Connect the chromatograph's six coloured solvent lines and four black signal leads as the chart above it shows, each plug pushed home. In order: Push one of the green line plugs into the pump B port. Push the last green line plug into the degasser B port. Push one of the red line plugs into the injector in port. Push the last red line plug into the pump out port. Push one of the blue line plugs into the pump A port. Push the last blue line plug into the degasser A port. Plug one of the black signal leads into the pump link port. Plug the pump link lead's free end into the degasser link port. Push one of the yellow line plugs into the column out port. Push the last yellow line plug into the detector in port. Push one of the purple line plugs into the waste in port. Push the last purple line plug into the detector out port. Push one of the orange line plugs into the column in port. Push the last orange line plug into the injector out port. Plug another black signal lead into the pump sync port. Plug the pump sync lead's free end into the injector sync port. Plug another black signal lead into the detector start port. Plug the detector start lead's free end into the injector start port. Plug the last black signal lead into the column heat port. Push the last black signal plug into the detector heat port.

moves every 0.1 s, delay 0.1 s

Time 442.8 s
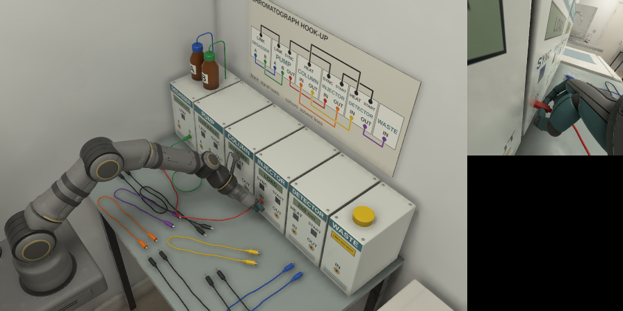C543 R517776493542586531559500419005t515527591i515549592m505538552e420700464

R498497498t500498499i500502499
R495494496498500503500t499495500i499506499m500499501
R493491495498500502500t499495500i499508499m500499505
R494492495t499497501i499506500m500498506
R496495497499500501500i500502500m500499507
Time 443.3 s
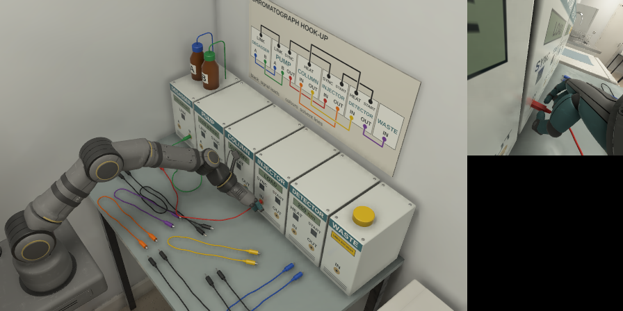C543 R515774492539588528559500419013t514522590i514557591m505537556e420698462

Rt500501500m500500505
Ri500499500m500500504
hold
hold
R496498497t500501500i500499500
R490497494500499501500t501505498i501495498m500500499e491490499
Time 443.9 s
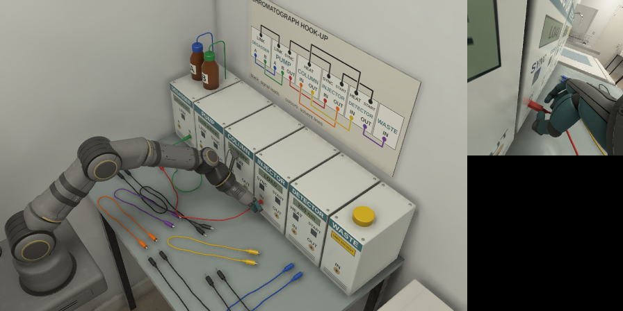C543 R514774491538588528559500419011t514523590i514556591m505536562e419697462

R479494490498496503500t500501500i500498500m500501500
R468492489496492507500t501505498i501495498m500500498
R455491495494483511500t500498501i500502501m500500501
R444491504492476514500
R439493516491469514500
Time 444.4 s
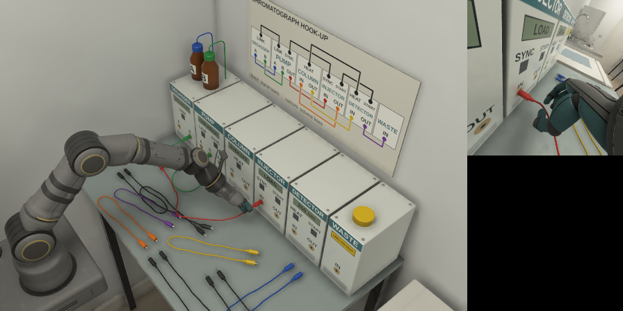C543 R502771489526592528570502428008t515525590i515554591m505536562e412688458

R437495528491465513500
R440497537491463511500
R443499544493461509500
R447500549494461507500
R449501552496460505500
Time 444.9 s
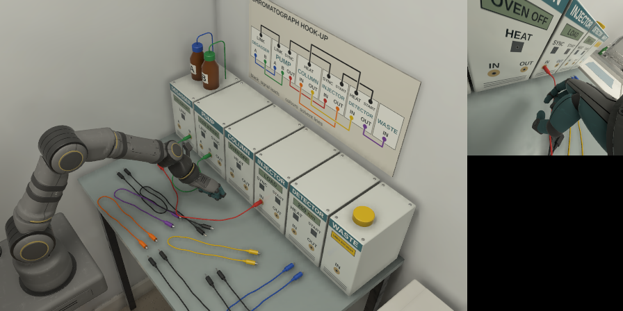C543 R478770501501597523594507468010t514524590i515555591m505536562e403681452

R451503554497460503500
R451504554499460502500
R451505555501460501500
R451507555504461500500
R452511554506462501500
